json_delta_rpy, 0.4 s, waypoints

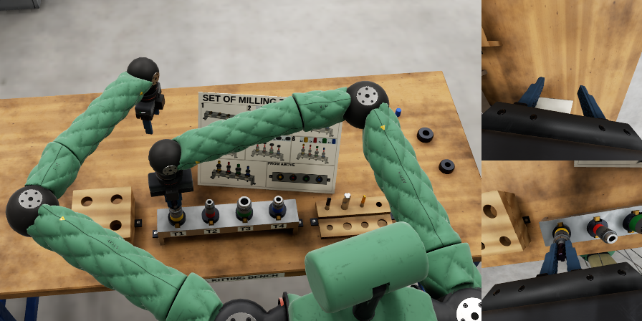R 501 407 974, 0 0 -100, 10 -99 0, 15. L 802 477 952, 0 0 -100, 97 -23 0, 65. Base. Camera -387 272 2426, 57 -3 -82, -5 -100 0

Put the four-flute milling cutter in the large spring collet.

{"right": {"position": {"x": -0.2, "y": 0.1, "z": -0.5}, "grip": 0.28}, "left": {"position": {"x": 0.1, "y": 0.0, "z": -0.1}}}
